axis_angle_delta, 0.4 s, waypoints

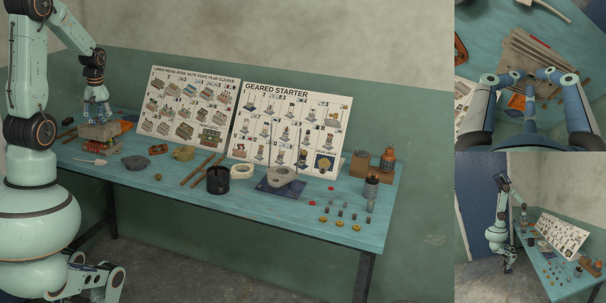R 308 35 123, 0 2 -100, 0 100 2, 22, tips 0 -17 145, 17 10 145, -17 10 146. Base. Camera -931 -1087 783, 81 38 -44, 43 -90 1

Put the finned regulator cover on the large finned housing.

position: -0.1 -0.1 -2.2; rotation: 0.98 0.19 -0.05 0.5; gripper: 0.7; thumb: 0.0 1.0 -0.4; index: -2.1 -0.6 -1.1; middle: 2.2 -0.7 -1.2
base: 0.0 0.0 0.0
